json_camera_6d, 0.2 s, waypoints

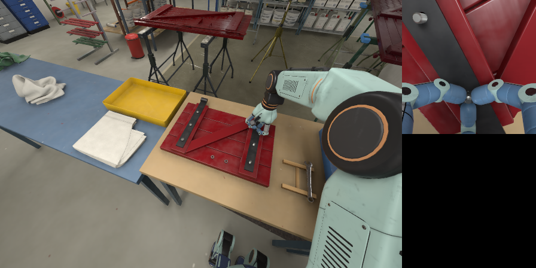R 262 -22 675, 0 59 81, -22 -79 57, 8, tips 0 -12 132, 9 6 131, -11 5 132. Base. Camera 582, 0 -58 -81
{"arm": {"position": [0.262, -0.022, 0.675], "rotation": [-0.976, 0.174, -0.129, -0.217, -0.790, 0.574], "gripper": 0.008, "thumb": [0.000, -0.012, 0.132], "index": [0.009, 0.006, 0.131], "middle": [-0.011, 0.005, 0.132]}, "base": [0.000, 0.000, 0.000]}

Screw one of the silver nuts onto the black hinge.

{"arm": {"position": [0.261, -0.021, 0.675], "rotation": [-0.956, -0.234, 0.174, 0.292, -0.774, 0.562], "gripper": 0.000, "thumb": [0.000, -0.006, 0.127], "index": [0.001, 0.000, 0.125], "middle": [-0.001, 0.000, 0.125]}, "base": [0.000, 0.000, 0.000]}
